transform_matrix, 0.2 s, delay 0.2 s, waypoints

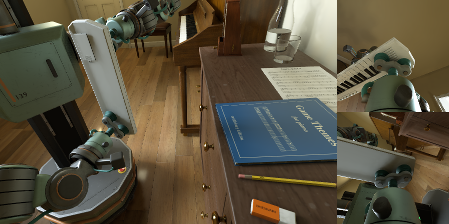R 510 97 488, -51 86 2, 42 27 -86, 0. L 505 111 690, 46 -89 -3, -65 -36 67, 0. Camera 894 -27 782, -64 49 -59, 65 75 -8
right matrix: 0.750 0.424 -0.508 0.510 0.429 0.272 0.861 0.097 0.503 -0.864 0.022 0.488; gripper: 0.000
left matrix: 0.607 -0.647 0.461 0.505 0.288 -0.362 -0.887 0.111 0.741 0.671 -0.033 0.690; gripper: 0.000

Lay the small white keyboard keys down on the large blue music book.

right matrix: 0.746 0.425 -0.513 0.508 0.444 0.257 0.858 0.114 0.497 -0.868 0.003 0.487
left matrix: 0.597 -0.652 0.467 0.506 0.317 -0.343 -0.884 0.129 0.737 0.676 0.002 0.687
